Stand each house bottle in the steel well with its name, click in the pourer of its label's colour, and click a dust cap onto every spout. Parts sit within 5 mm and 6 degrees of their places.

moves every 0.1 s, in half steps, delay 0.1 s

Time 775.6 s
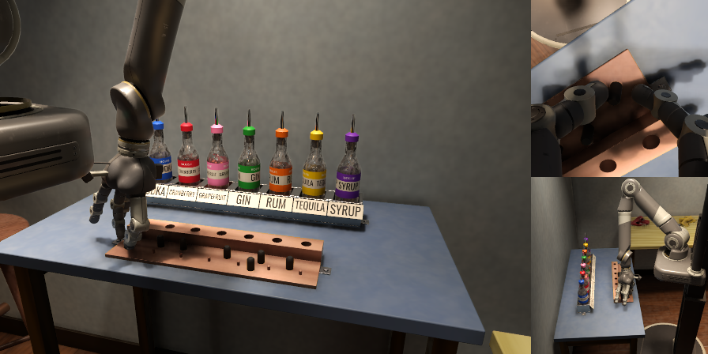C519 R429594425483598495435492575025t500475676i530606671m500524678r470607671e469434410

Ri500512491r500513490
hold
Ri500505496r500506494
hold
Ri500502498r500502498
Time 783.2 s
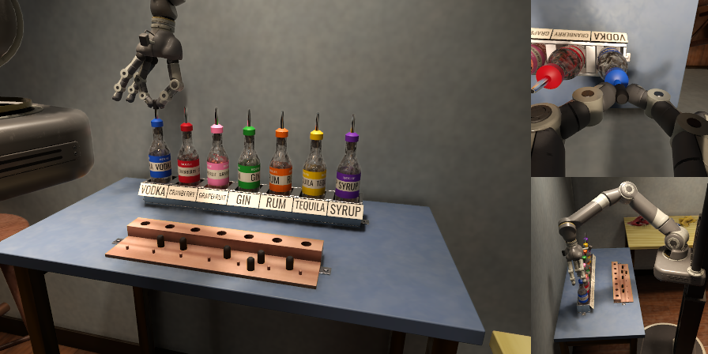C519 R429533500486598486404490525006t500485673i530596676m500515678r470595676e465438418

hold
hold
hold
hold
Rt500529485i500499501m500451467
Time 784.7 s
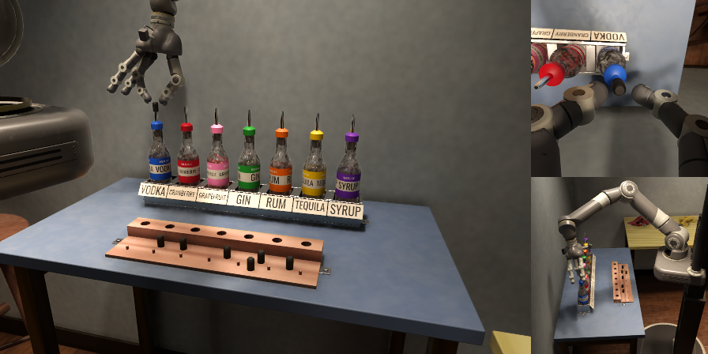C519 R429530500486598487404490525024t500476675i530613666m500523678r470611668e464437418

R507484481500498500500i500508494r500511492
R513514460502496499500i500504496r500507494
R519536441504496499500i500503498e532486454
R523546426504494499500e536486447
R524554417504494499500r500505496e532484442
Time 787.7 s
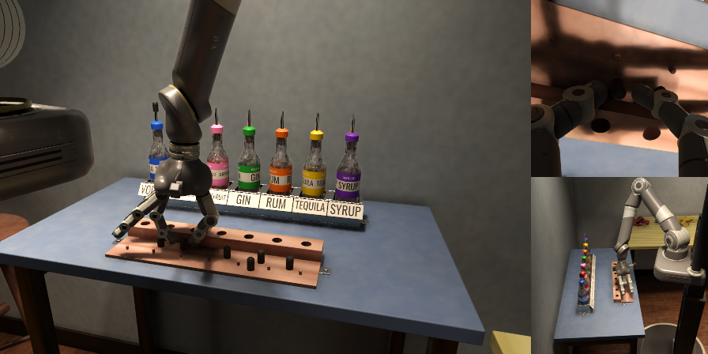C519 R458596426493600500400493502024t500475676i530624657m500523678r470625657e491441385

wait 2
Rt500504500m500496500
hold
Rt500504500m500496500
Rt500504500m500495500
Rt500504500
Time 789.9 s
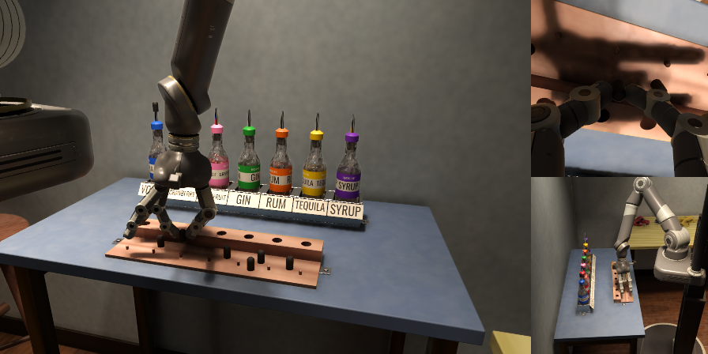C519 R458591427493600500400493502010t500482675i530600674m500515677r470602674e489438383

R494440548500506500500e486476483
R494430561500506500500
R493426563501506502500
R491424566501506502500
R491424566500506500500
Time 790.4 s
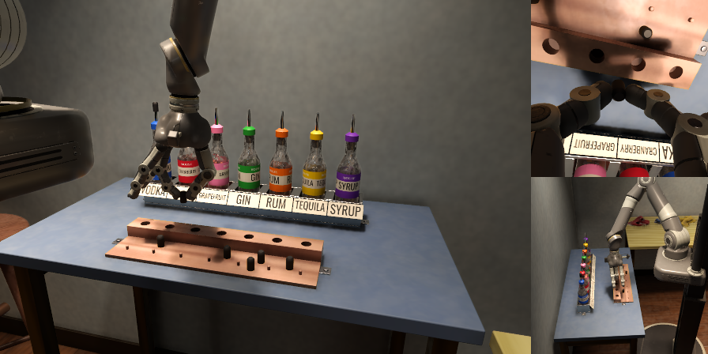C519 R457573442493600501401493507010t500482675i530598675m500515677r470602674e484431379

R493424565500506500500
R493424565498506501500e487488504
R493422565500506500500
R493424565501506502500
R491424566501506502500
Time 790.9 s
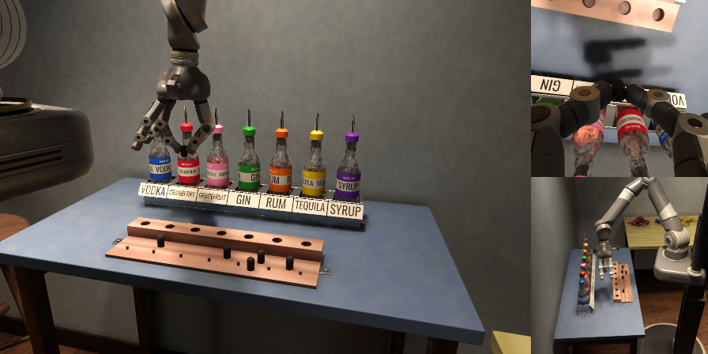C519 R455551459493600501401493513010t500482675i530598675m500515677r470602674e479425380

R492424568500506500500
R493428569500506500500
R492434574500506500500
R489444579500508500500
R487460584500508500500e492520559
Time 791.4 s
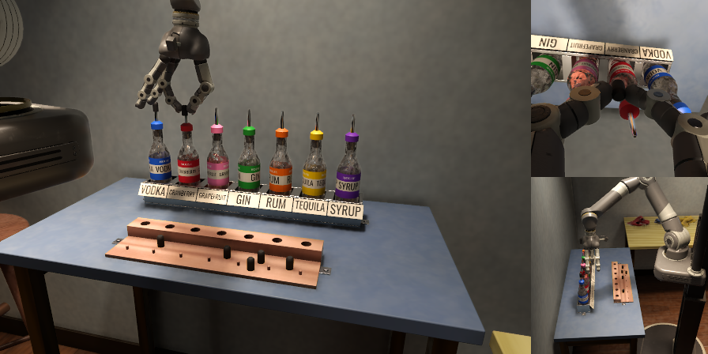C519 R452531479492600502402492519010t500482675i530598675m500515677r470602674e473423387

R487476578500506500500
R490492562500506500500
R493498536
R498500513
hold
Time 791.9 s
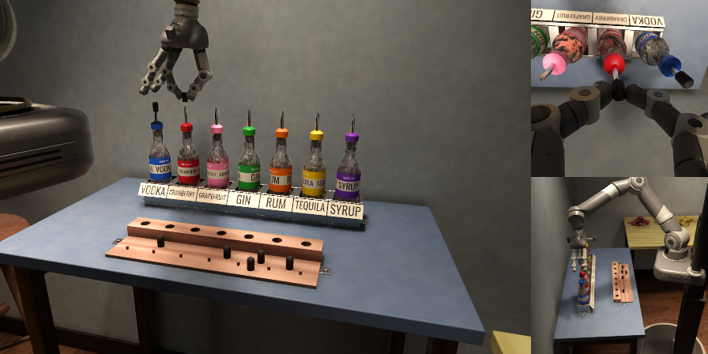C519 R449527495492600501403492524010t500482675i530598675m500515677r470602674e471428401

R502500499502500499500
hold
hold
R499508498501500502500t500515494i500503498m500478491r500508494
R501520496t500527486i500504497m500462478r500509494
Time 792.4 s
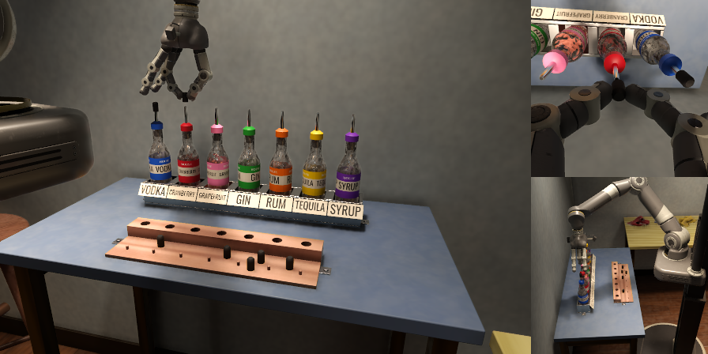C519 R449527495492600502403492524010t500482675i530598675m500515677r470602674e471428401

R503526497499500503500t500534481i500502498m500452468r500508495
R501526497i500498501r500506496
R500528500i500495502m500452467r500503498
R498528501
R500526500i500496502r500498501
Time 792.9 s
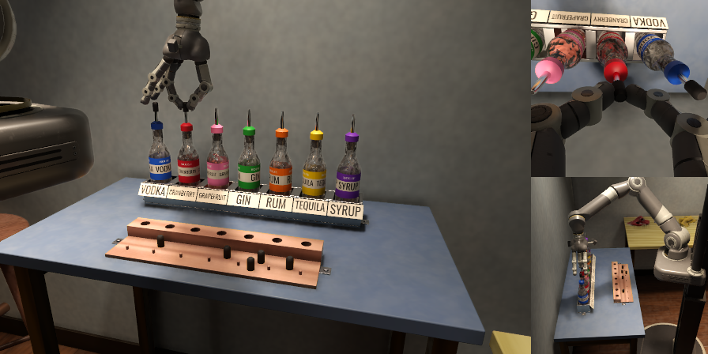C519 R450534495491600501403491524006t500484674i530598675m500514677r470609670e473431402

R499526498
R500526500
Rr500497502
Rr500496502
hold
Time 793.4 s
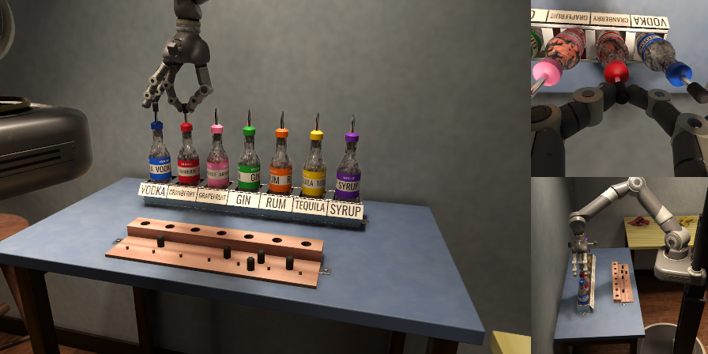C519 R450535495491600502403491524006t500486672i530595676m500515677r470606672e473432403

R500520500
R500502500t500529484r500497501
R500484500r500496502
R498482501e500496494
Rm500450466r500496502
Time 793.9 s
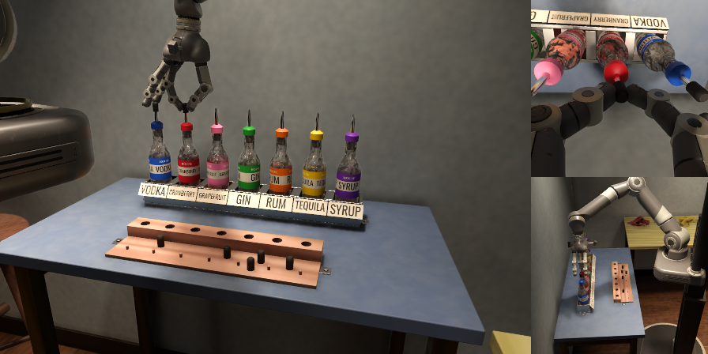C519 R450534495491600501403491524006t500485673i530595676m500515677r470600674e473431402

hold
hold
hold
Rt500530483r500498500
hold
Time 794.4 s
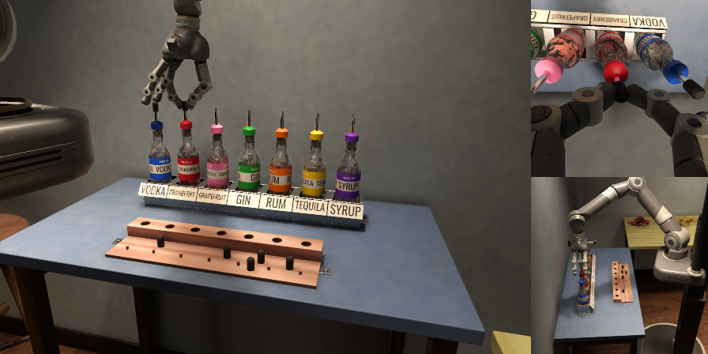C519 R449533495491600501403491524006t500485673i530595676m500515677r470596676e473431402

hold
hold
hold
hold
hold
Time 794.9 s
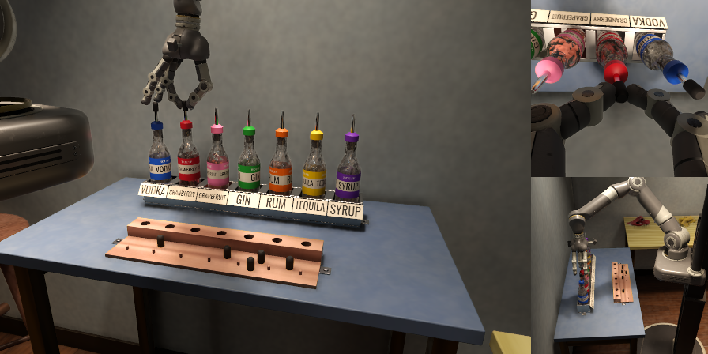C519 R450533495491600501403491524006t500485673i530595676m500515677r470595676e473431402

hold
R500498500t500529484m500452468
R502504499t500515494m500474488
R502510499t500499500m500499500
Rt500498500m500501500
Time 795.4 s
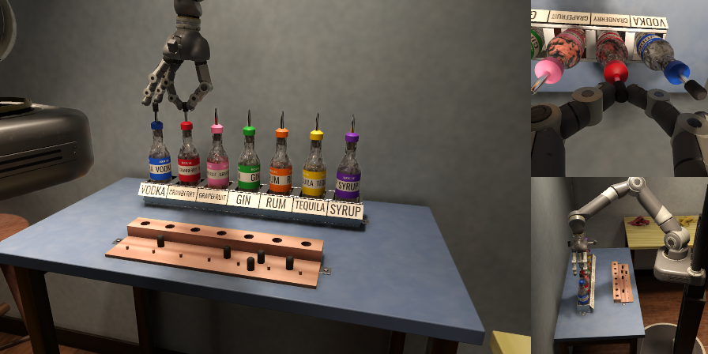C519 R450534495491600501403491524007t500485674i530595676m500515678r470595676e473432402

Rt500498500m500502500
Rt500497499m500503499
R500496500t500495500i500510495m500506499r500510495
R499482498t500492501i500517491m500506500r500520489
R497470490t500491502i500523486
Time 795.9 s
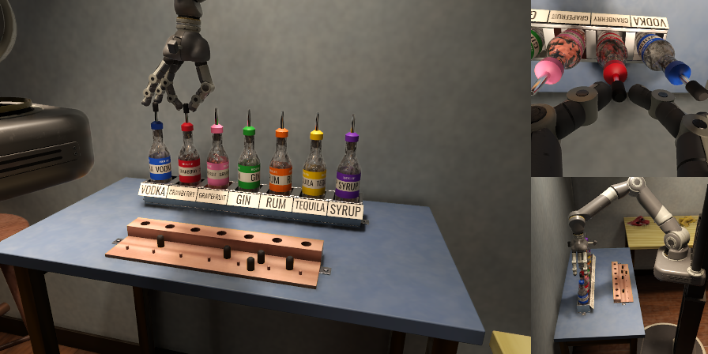C519 R450534495491600501403491524018t500479674i530599674m500521677r470599674e474432402

R496474468500498500500t500495502i500516489m500502501r500515490
R495488445500496500500t500499501i500511491r500512491
R494518428500494500500i500508493r500510492
R494546420500494500500e512488452
R494562422500494500500r500504497e517496461
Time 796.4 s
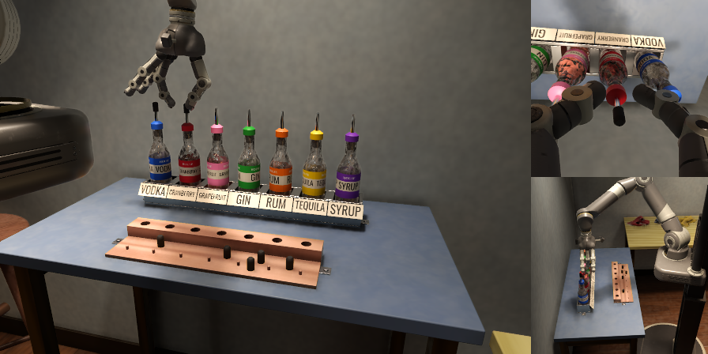C519 R448533481491600502402491520026t500474675i530622659m500524678r470622659e473425393

R495568426500494500500e516500470
R494572428500494500500i500501499e514504479
R495574430499494498500e514506483
R495572432499494498500
R497574432500494500500
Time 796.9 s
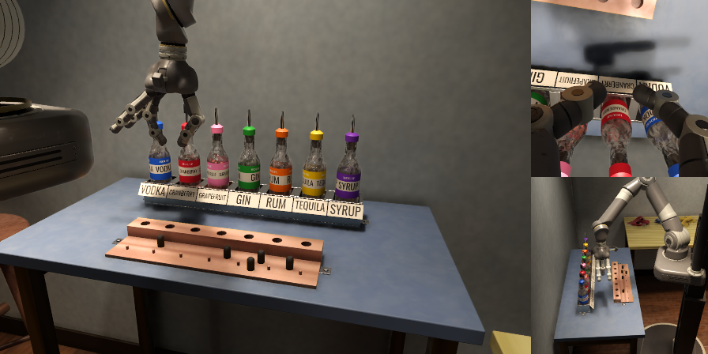C519 R447553461492600501401492515026t500474675i530624657m500524678r470625657e477425385

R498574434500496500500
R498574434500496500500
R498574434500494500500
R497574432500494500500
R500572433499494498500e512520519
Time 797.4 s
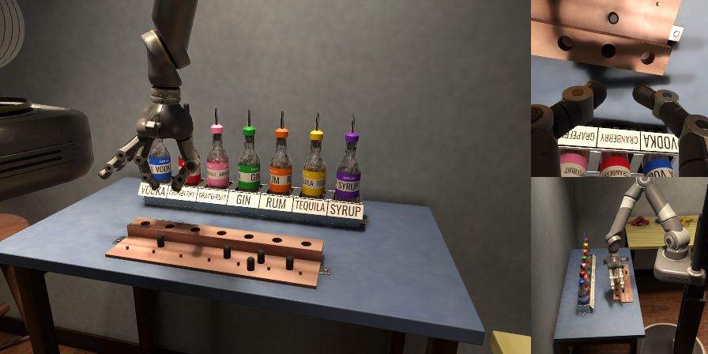C519 R446574442492600501401492510026t500474675i530624657m500524678r470625657e480428385

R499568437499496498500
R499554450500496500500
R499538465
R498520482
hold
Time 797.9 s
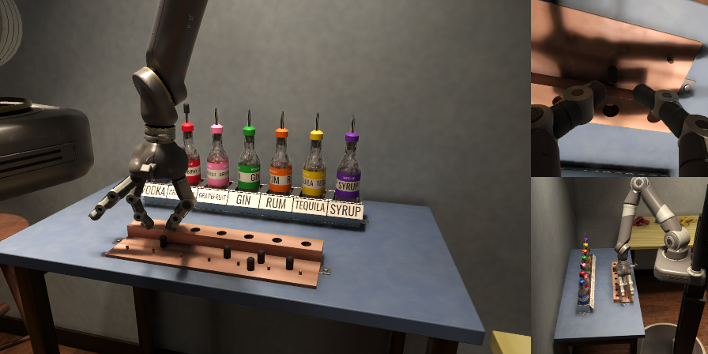C519 R446589429492600501401492506026t500474675i530624657m500524678r470625657e483434390

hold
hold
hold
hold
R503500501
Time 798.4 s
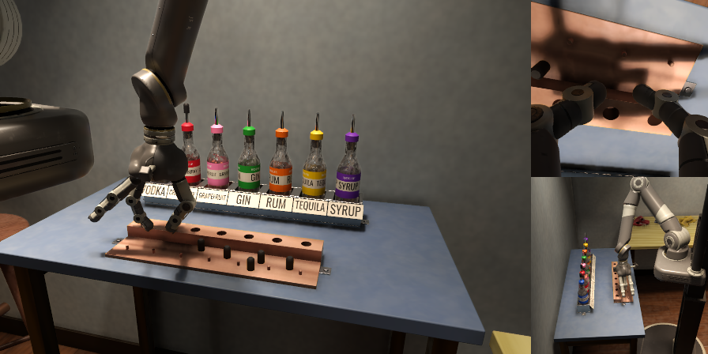C519 R446589429492600501400492506026t500474675i530625657m500524678r470625657e483434391

hold
hold
hold
R522496495506500500500
R544494488514500498500
R569496478520502498500
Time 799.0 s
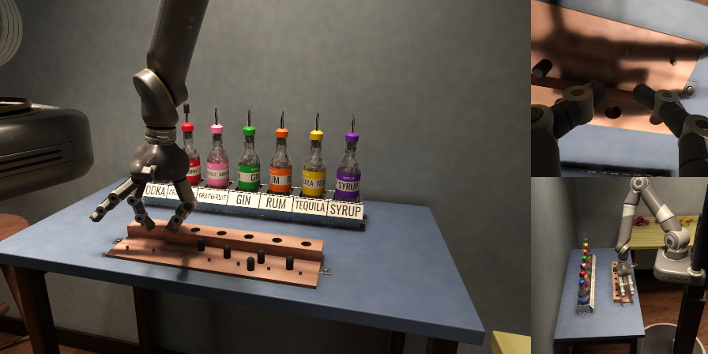C519 R448589429493600502400492506026t500474675i530625657m500524678r470625657e483433389

R580500475525502498500e526496410
R574502474525502498500
R558504479519500500500
R536504489512500498500
R514502498
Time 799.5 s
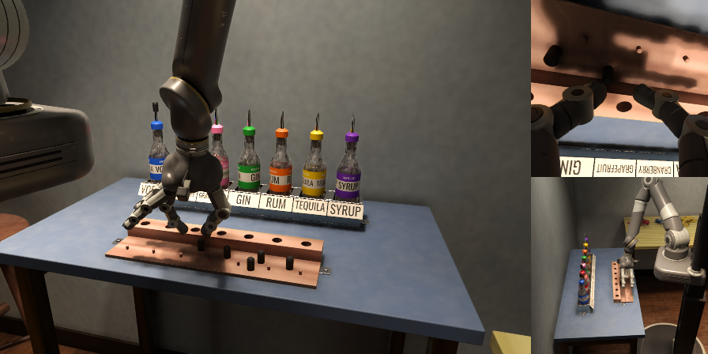C519 R467589423494597522400492506026t500475675i530625657m500524678r470625657e489433368

hold
hold
hold
hold
hold
hold
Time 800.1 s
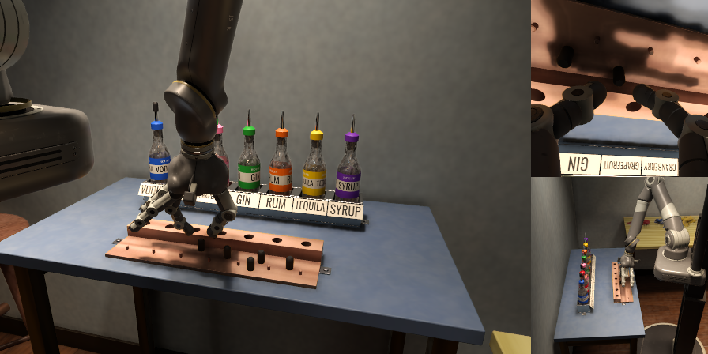C519 R468589423495597524400493506026t500475675i530625657m500524678r470625657e490434364

hold
R497520503
R496538508
R499536509
R500524506
R497510503500500500500
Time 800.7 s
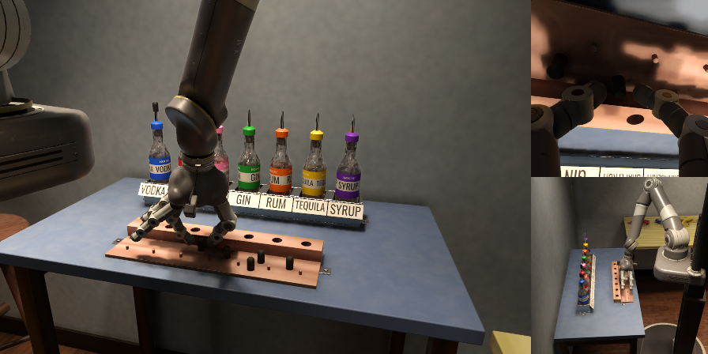C519 R468596424494597524400493506026t500475675i530625657m500524678r470625657e496443363

hold
R501500502t500500501
hold
Rt500503501m500495500
Rt500505500
R501502502t500506500m500494500
Rt500506500m500494500
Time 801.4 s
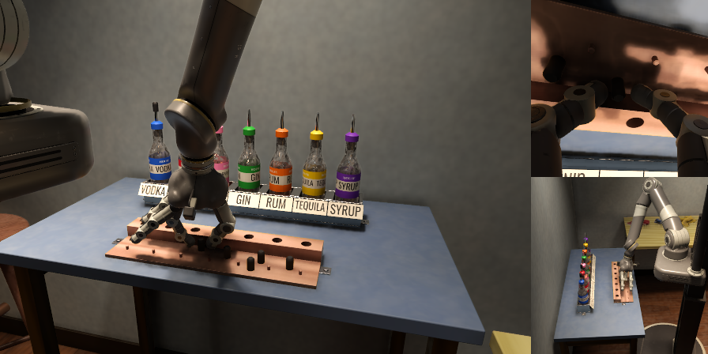C519 R468596424495597524400493506021t500476676i530625657m500521678r470625657e497445364

R501500502t500506500m500494500
Rt500503500m500498500
Rt500503499i500499501m500495498r500499501
Rt500505497i500494505m500490495r500496504
R500498500t500507496i500493506m500488494r500491507
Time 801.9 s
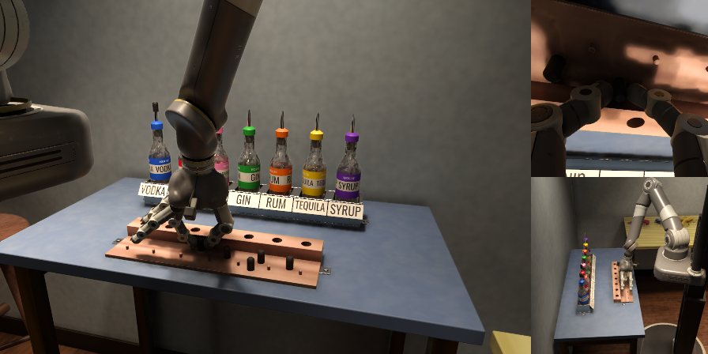C519 R468596424494597524400493506012t500481677i530624657m500517679r470625657e498445364

R500486500i500492506m500489496r500491507
R501474502i500492506m500491497r500492506
R498480501t500504499i500492506m500495499r500492506
Ri500492505r500492505
R500500500i500492505m500495499r500493504
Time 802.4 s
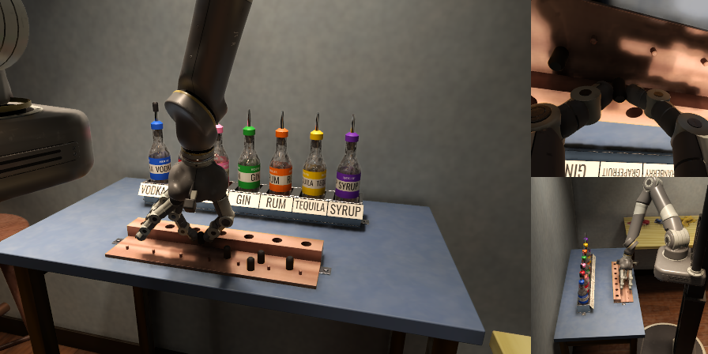C519 R468593425495597524400493506010t500482675i530614666m500515678r470613666e494440364

Rm500495498
R501498502i500498502
R501482510500498500500
R502468520500496500500
R501464531500494500500i500499500m500493498
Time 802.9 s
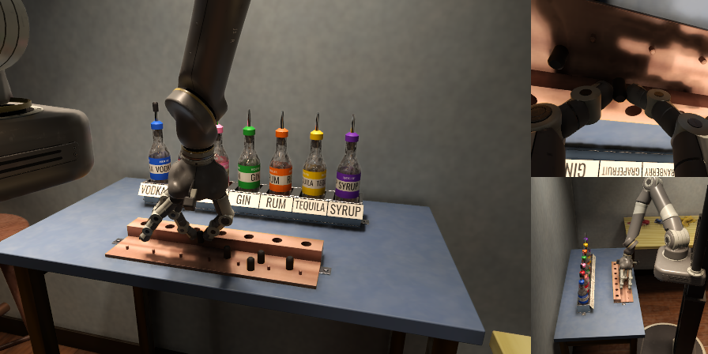C519 R468591425494597524400493506010t500482675i530607670m500516678r470606670e492437366

R498470526500494500500t500503499m500494498r500499501
R502470525500494500500e449456544
R503470524500496500500i500501499r500500501e477478505
R502472527500496500500r500501500e505498469
R501466529500494500500e515506455
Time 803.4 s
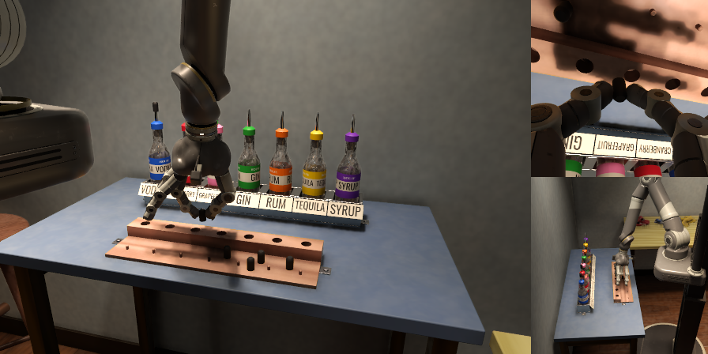C519 R468582433493597524400493501010t500482676i530606670m500516678r470606671e480425375

R502446546500490500500i500501500r500502499
R502432558501488502500r500502498
R500424565501488502500t500504499i500499501m500493498
R501420569501486502500i500496502m500492497r500499500
R502420571500486500500t500505498i500494503m500490496r500494503
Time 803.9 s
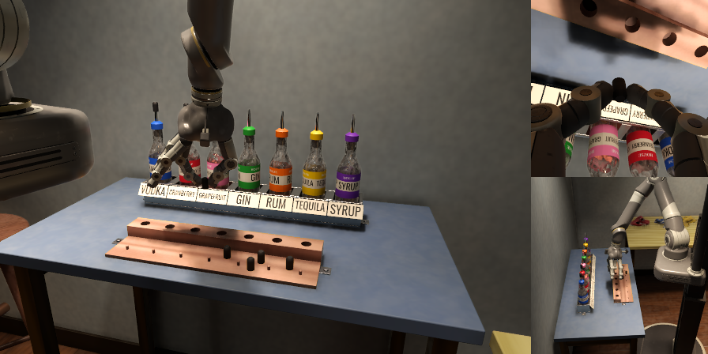C519 R469566446491597523401493492010t500482676i530607670m500516678r470608670e483426364

R502422573500486500500t500507497i500493504m500490496r500492505
R502422573500486500500i500493504m500489496r500492505
R502422573501486502500t500508497i500494503r500492504
R503424575502486499500i500495502m500488496r500496502e508510525
R505426576502486499500r500497501e506512534
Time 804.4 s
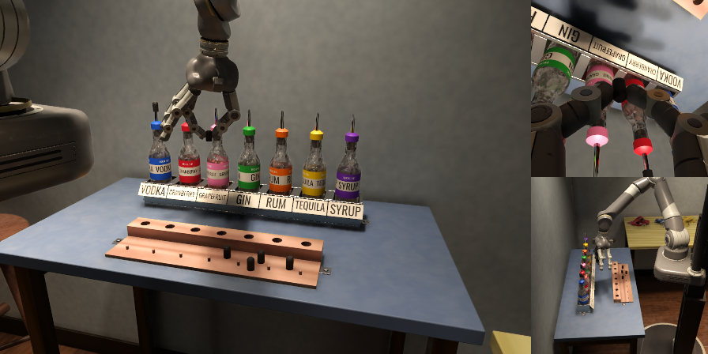C519 R469544465487597521403492478009t500482675i530598675m500515678r470599674e483427366

R505432580500484500500r500497501
R506442580500486500500
R507466567500488500500t500506498m500490496
R505486549500490500500t500507498m500489496
R502496525
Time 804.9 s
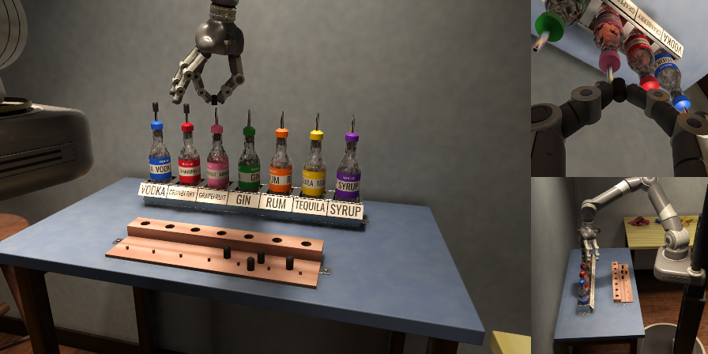C519 R470527486484597519407492465009t500482675i530595676m500515678r470595676e484431378

R500500506t500505498m500492497
Rt500503499i500504498m500495498r500504498
Ri500507497r500508496
R502502499t500505498i500510495m500492497r500510495
R502512499t500510496m500485494
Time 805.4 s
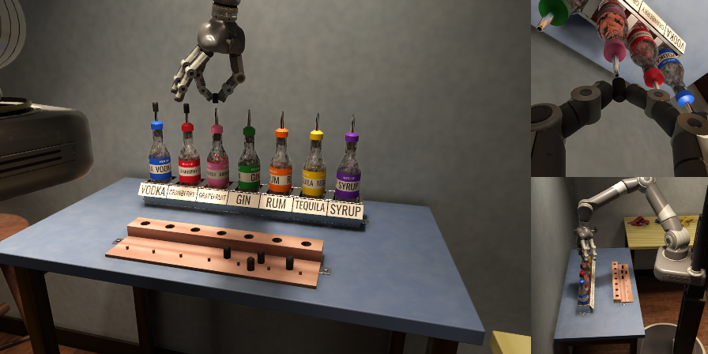C519 R470527489484597519407492463010t500482676i530598675m500516678r470598675e485432381

R502522499t500515494i500501499m500478490r500501499
R502526499i500496502m500478490r500496502
R500526500i500493504m500478490r500494503
R498526501i500494503r500494503
R498528501i500495502r500495503
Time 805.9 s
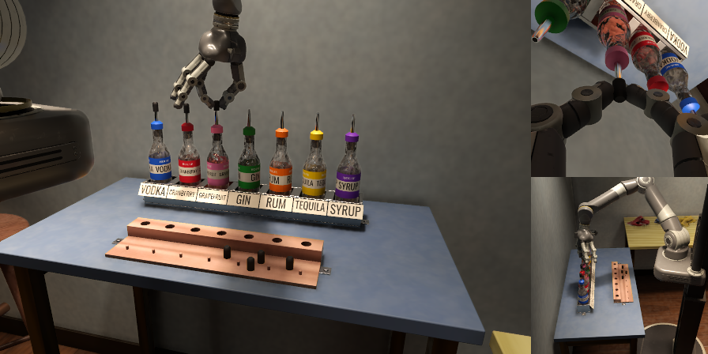C519 R471533489484597519407492463008t500483675i530600673m500515678r470600673e486434382

R500526500
R500528500t500515494i500498501m500477490r500498501
R498526501t500519491m500470485
Rt500523489m500465481
Rt500526487m500459476
